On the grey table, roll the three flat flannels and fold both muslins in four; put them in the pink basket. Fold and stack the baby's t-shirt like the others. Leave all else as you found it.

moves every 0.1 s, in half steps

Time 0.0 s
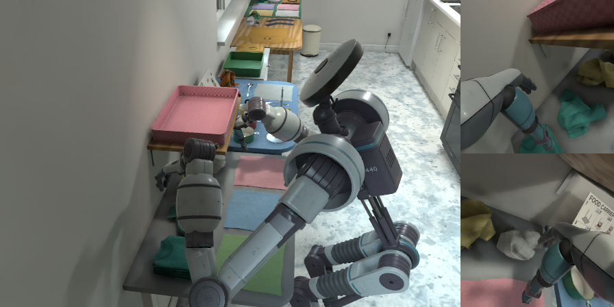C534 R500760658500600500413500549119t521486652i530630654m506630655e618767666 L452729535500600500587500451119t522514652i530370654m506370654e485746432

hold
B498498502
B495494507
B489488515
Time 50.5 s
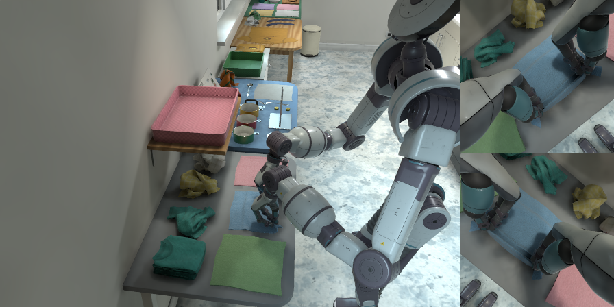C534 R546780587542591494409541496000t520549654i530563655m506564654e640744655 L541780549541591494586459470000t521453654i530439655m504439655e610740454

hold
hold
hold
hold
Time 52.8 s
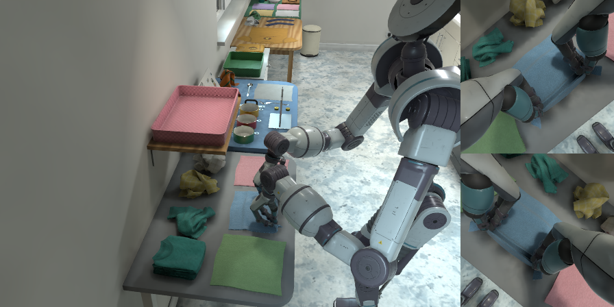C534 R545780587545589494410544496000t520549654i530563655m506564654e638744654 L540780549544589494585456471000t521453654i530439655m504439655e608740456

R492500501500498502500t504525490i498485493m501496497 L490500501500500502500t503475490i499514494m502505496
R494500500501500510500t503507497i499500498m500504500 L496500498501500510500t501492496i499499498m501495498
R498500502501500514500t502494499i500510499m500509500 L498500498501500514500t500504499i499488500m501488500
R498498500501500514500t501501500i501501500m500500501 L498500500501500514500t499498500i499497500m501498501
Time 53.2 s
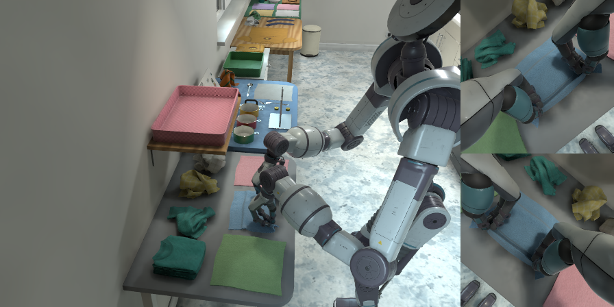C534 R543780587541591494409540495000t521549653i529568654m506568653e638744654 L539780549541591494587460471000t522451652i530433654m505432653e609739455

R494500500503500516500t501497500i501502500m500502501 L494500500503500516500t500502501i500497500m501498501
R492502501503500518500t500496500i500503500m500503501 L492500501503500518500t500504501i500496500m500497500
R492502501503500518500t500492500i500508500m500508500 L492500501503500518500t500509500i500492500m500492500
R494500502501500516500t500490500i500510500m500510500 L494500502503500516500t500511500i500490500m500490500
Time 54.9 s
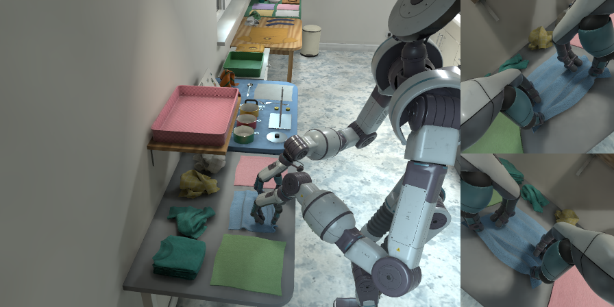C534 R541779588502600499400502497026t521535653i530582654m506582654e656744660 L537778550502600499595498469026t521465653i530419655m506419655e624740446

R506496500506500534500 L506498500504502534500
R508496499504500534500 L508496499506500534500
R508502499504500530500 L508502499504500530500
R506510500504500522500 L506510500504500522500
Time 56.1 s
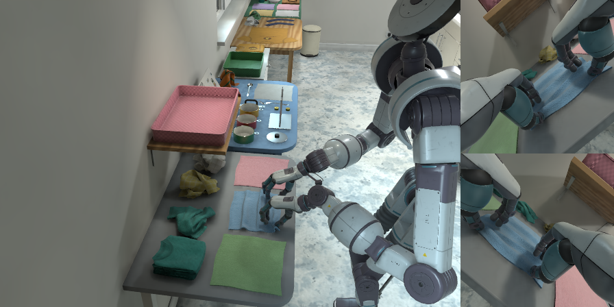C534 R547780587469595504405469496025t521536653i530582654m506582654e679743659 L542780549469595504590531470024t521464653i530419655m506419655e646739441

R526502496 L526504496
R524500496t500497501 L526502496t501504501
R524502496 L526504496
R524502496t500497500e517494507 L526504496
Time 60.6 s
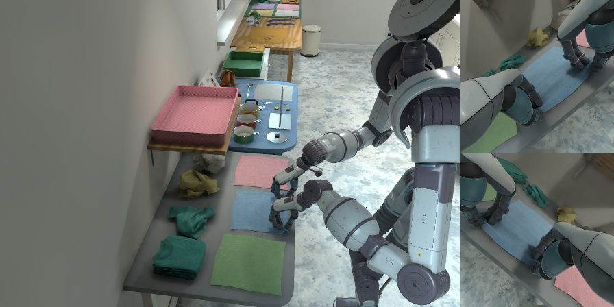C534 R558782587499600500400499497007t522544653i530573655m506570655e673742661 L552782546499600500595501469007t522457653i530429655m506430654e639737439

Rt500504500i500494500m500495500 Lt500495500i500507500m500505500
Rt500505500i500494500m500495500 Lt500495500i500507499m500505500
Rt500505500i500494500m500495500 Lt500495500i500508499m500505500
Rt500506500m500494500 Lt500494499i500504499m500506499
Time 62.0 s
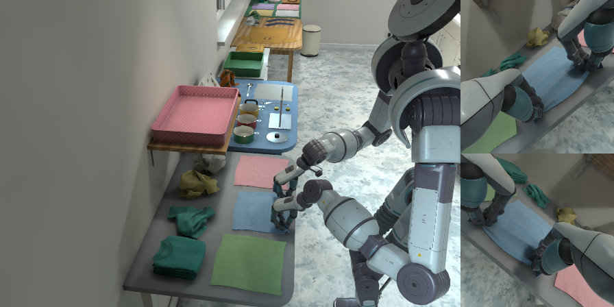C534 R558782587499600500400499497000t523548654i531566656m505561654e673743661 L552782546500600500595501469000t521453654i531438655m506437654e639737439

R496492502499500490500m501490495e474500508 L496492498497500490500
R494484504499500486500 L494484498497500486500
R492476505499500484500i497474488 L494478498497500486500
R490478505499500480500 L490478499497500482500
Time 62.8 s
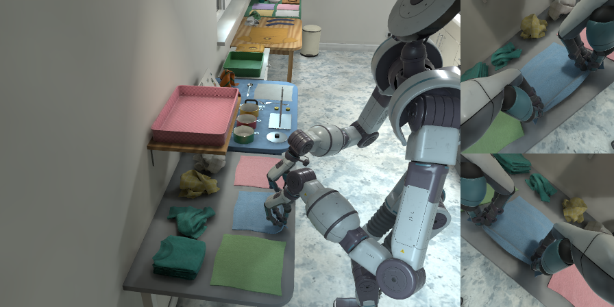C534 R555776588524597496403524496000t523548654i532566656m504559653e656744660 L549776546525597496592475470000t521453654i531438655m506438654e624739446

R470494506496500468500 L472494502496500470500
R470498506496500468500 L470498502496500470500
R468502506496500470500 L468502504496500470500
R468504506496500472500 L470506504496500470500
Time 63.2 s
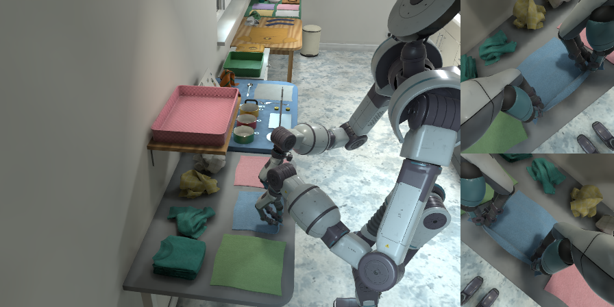C534 R550775588544589493410544495000t523547654i532566656m504559653e641744655 L544775546544590494585456470000t521453654i531438655m506438654e612740453

R470512506496500472500 L472512502494500472500
R474516504496500474500 L474516502494500474500
R474520506498500474500m503492496 L474520502496500474500
R478514506499500480500 L478516502499500480500
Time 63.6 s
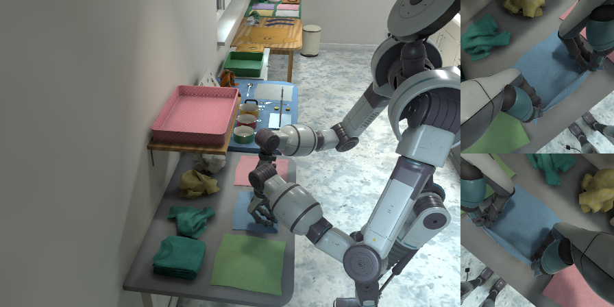C534 R545778589560580491420560494000t523547654i532566656m505559653e631743650 L540777547560580491575440472000t521453654i531439655m506438654e603740461

R488508503i497475489
hold
hold
hold
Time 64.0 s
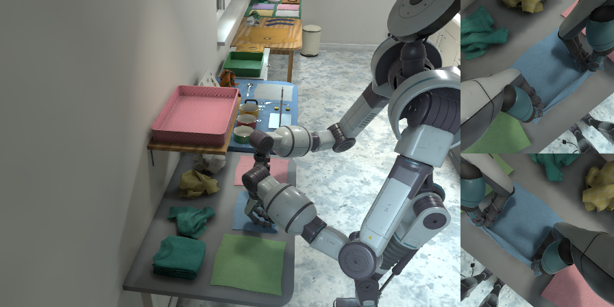C534 R544779589564577491423563494000t523548654i530566656m506559654e628743649 L538778547563577491573437472000t521453654i531439655m506438654e601740463

hold
hold
Rt502529488i499481492m500496497 Lt503472488i498514493m501506496
Rt500509495i500499498m499508499 Lt501491495i499498498m500494499
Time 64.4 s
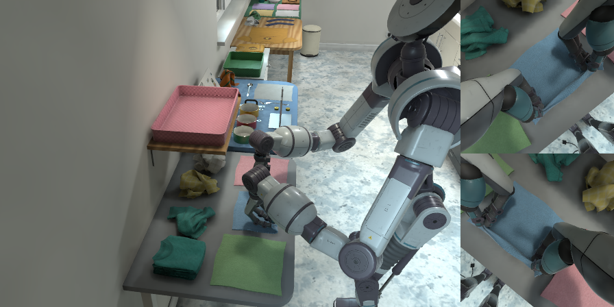C534 R544779589563577491423563494000t523548654i529566656m506560653e628743649 L538778547563577491573437472000t521453654i530438655m506438654e601740463

Rt499493499i500510499m499517502 Lt501507499i499485500m500486500
Rt498488499i500513499m500518501 Lt500512500i500486500m500484501
Rt499487500i500511498m500514501 Lt500514501i500486500m500488501
Rt499493500i500505499m500505500 Lt500506501i500494500m500495501
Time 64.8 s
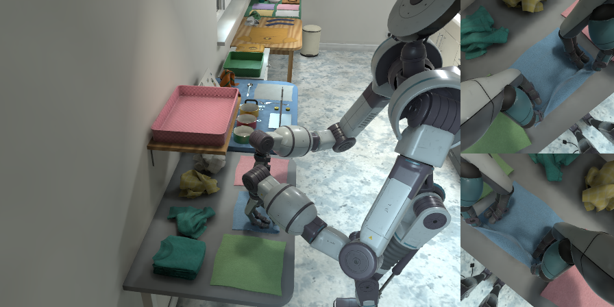C534 R544779589563577491423563494020t521538653i530579654m506578654e628743649 L538778547563577491573437472020t521462653i530422654m506422654e601739463

Rt500499500 Lt500501500m500497501
Ri500503501m500502501 Li500501500
Rt501506499i500501500m501500500
Rt501510498i500497499m500498499
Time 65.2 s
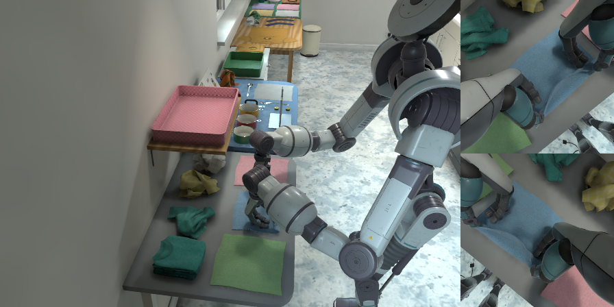C534 R544779589563577491423563494020t522539652i530582654m506579654e628743649 L538778547563577491573437472022t521463653i530421654m506422654e601739463

Rt501513497i500492498m500497499 Lm500497501
hold
hold
Rt500501500i500499500m500499500
Rt499497501i500502501 Lm499497502
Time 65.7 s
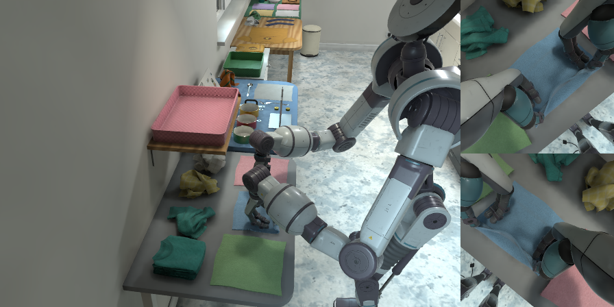C534 R544779589563577491423563494005t523550650i530574652m506576653e628743649 L538778547563577491573437472022t521463653i530421654m506422654e601739463

Rt499495502i500503501m500500501
R492494501500500506500t499494502i500503501m500501501 L492496503500500504500
R484484503501500512500i500502501 L484486503501500512500m500497501
R482476503503500520500t500497501 L482478501501500520500
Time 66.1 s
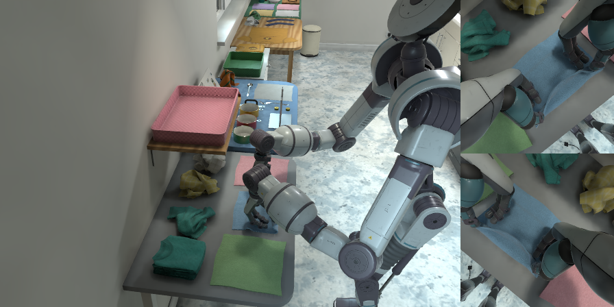C534 R542777590560579492420560494012t521544652i530578654m506576654e628743650 L537777547560579491575440472023t521463653i530421654m505419656e601739462

R488478503504500524500t500492501i500501500m500503500 L488476501504500524500m500500499
R494480500504500528500t500493501i500501500 L494480500504500526500m500502499
R496480500504500528500t500496500i500500501m500501500 L496480500504500528500t500501500i500499500m500501499
R502482500504500528500t500496500i500503500m500503500 L502482500504500528500t500502500i500498500m500499499
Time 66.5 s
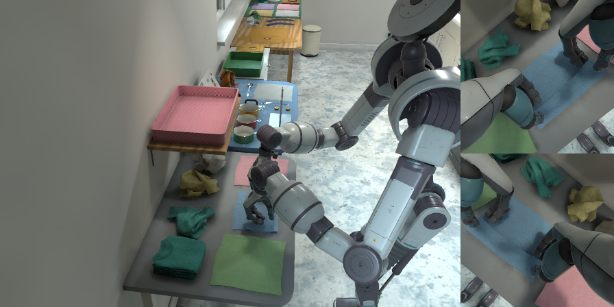C534 R539773590545589494411545495021t521538653i530579655m506579654e632743653 L534773547545589493584455471023t521463653i530421654m505420655e604739458

R512488499504498528500i500502500 L510488499504500530500e535496461
R522492496504498530500 L520492497504500530500
R522490496504500532500 L522490496504500530500
R522490496504500532500 L522490496504500530500
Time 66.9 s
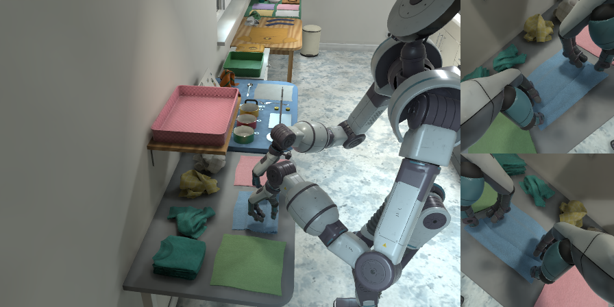C534 R542771590525597497403525496026t521535653i530581654m506582654e643743658 L536771547526597496592474470026t521465653i530419654m505418654e612738450

R522492496504500530500 L522492498504500532500
R522494498504500530500 L522492496504502532500
R522494496504500530500 L522494496504502530500
R516494497504500522500 L516494497504500522500
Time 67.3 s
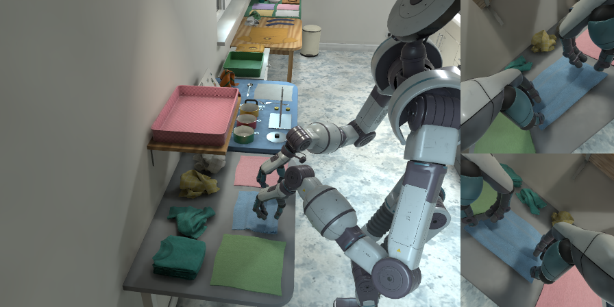C534 R545769589504600500400504496026t521535653i530581654m506582654e656743661 L539769547504600499595496469026t521465653i530419654m505418654e623738443

hold
R500500500500500502500
hold
R500502500
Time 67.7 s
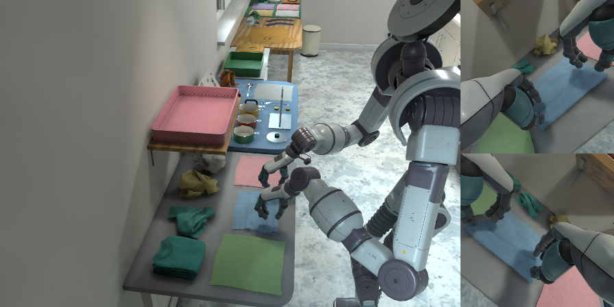C534 R546769589500600500400500496026t521535653i530581654m506582654e658743661 L540769547500600500595500469026t521465653i530419654m505418654e626738442

hold
hold
R502500500 L504500500
hold
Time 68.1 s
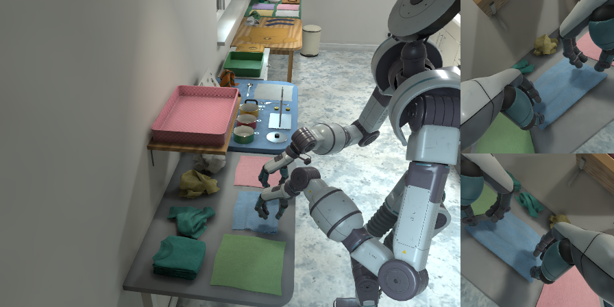C534 R546769589500600500400500496026t521535653i530581654m506582654e659743662 L540769547500600500595500469026t521465653i530419654m505418654e626738442

hold
hold
R510516493501500508500 L510516503501500508500
R517534487503500516500e546500501 L520534505501500516500
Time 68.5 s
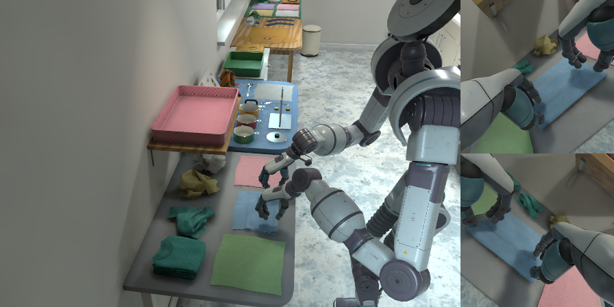C534 R547771588497600500400497496026t521535653i530581654m506582654e660743661 L541771547497600500595503469026t521465653i530419654m505418654e627738442

R527544482503500520500 L528544504503500520500
R523538484503500520500 L526538504503500520500
R515532489501500512500 L518532503
R504524498500500506500 L506524502500502506500
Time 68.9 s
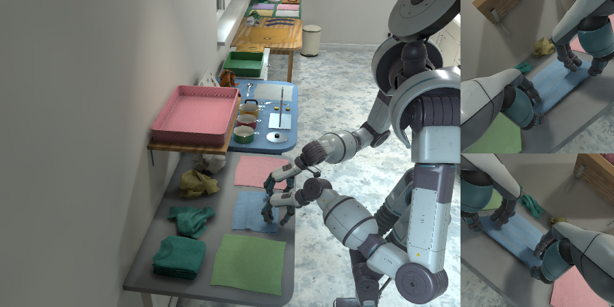C534 R550778586486599502401486496026t521535653i530581654m506582654e671743660 L545778548486599502594514470026t521465653i530419654m505418654e639738441

R498518500 L498516500
R498518500 L500518500500500500500
R500514500 L500516500
R502512502 L500514500
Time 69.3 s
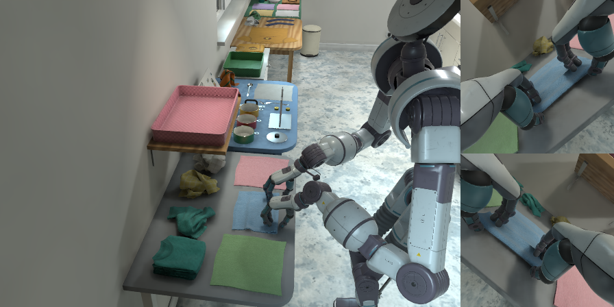C534 R550781586486599502401486496026t521535653i530581654m506582654e672743660 L545781548486599502594514469026t521465653i530419654m505418654e640739441

R502508500 L500508500
R500504500
hold
hold
R500502500t500503500i500497500m500497500 Lt501497500i500502500m500503500
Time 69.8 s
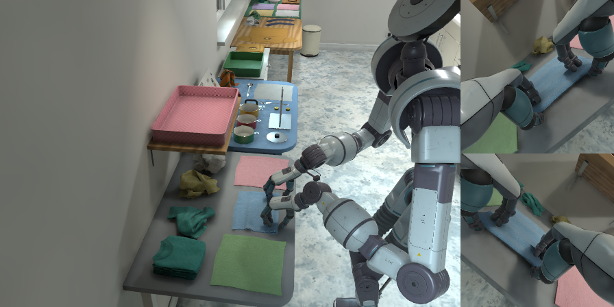C534 R550782586486599502401486496026t521535653i530581655m506582654e672743660 L545781548486599502594514469026t521465653i530419654m505418654e640739441

Rt500505500i500495500m500496500 Lt501496500i500504500m500504500
Ri500495500m500496500 Lm500504500
Rt500504500i500495500m500496500 Lt500496500i500504500m500504500
Rt500503500i500495500m500496500 Li500504500m500504500
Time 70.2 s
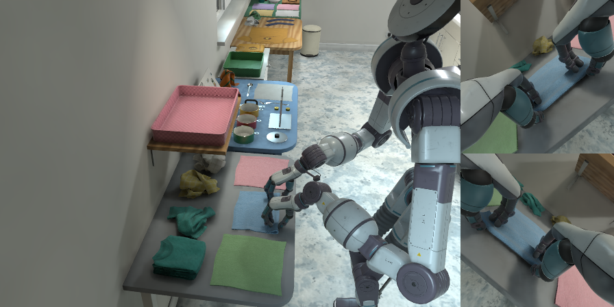C534 R550782586486599502401486496016t521540653i530575655m506576654e672743660 L545781548486599502594514469017t521461653i530423655m505424654e640739441

Rt500503500i500494500m500496500 Lt500497500i500504500m500504500
Rt500504500i500494499m500495500 Lt500497500i500505500m500505500
Rt500504500i500493499m500495500 Lt500496500i500505500m500505500
Rt500504500i500494499m500495500 Li500505500m500505500
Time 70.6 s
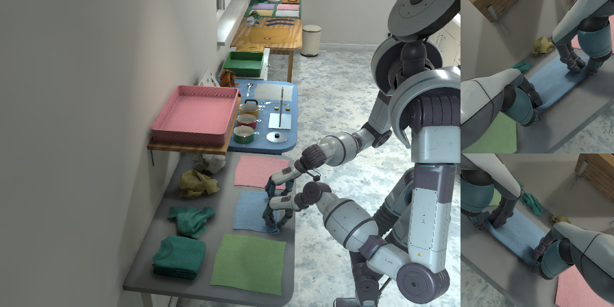C534 R550782586486599502401486496007t522543653i530570655m506571654e672743660 L545781548486599502594514469008t521457653i530428655m505429654e640739441

Rt500505500i500494500m500495500 Lt500496500i500506500m500505500
Rt500505500i500494500m500495500 Lt500496500i500506500m500505500
Rt500505500i500493499m500495500 Lt500496500i500507499m500506500
Rt500507500m500494500 Lt500495500i500508499m501506500
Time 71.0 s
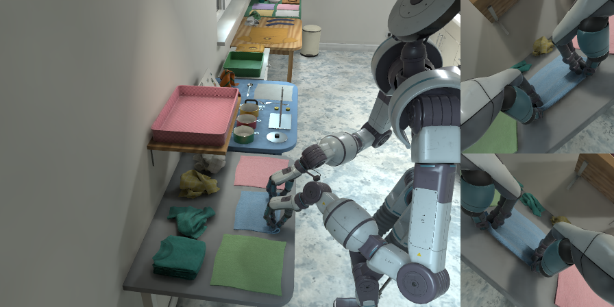C534 R550782586486599502401486496001t522545654i530567656m506566655e672743660 L545781548486599502594514469001t522455654i530433656m505434655e640739441

Rt500503499i500496499m500494499 Lt500494500i500503499m501507499
Rt501515495i499487496m500495497 Lt500491497i499508497m501504498
Rt502528490i498479492m501491495 Lt502477492i499516494m500509496
Rt504537484i498473488m501489494 Lt503465486i498523490m501513494
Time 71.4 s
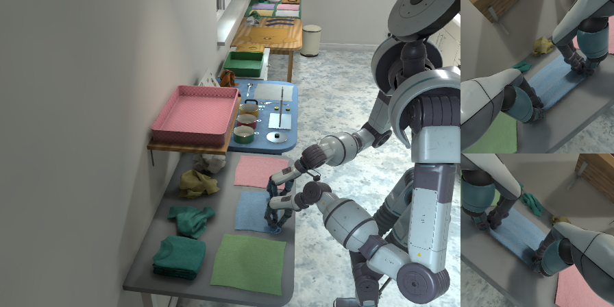C534 R550782586486599502401486496000t521546654i528565655m506563654e672743660 L545781548486599502594514469000t522456654i531437655m506438655e640739441

Lt504462484i498524489m501512494
Lm501511494
hold
hold
R496494502499500492500 L496496496497500492500
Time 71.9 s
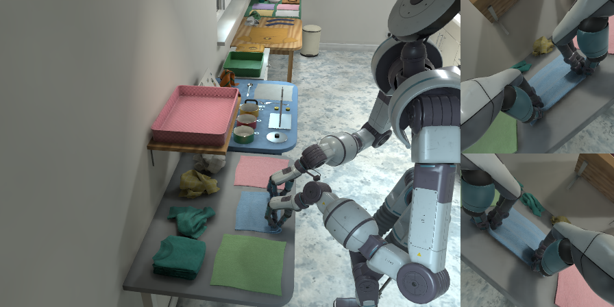C534 R550782586486599502401486496000t522546654i530565656m505562654e672743660 L545781548486599502594514469000t522455654i531436655m506439655e640739441

R494484502499500484500 L494486496497500484500
R490478505497500480500 L490480497497500480500
R490478505496500478500 L490478499496500478500e448496506
R486480505496500474500 L486480499496500474500
